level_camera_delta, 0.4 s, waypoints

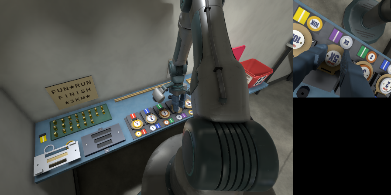R 172 698 560, 8 96 -28, -78 -12 -62, 33. Base. Camera 733, 0 73 68, 100 0 0

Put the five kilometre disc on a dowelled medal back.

R500500500500500500515 B500500500
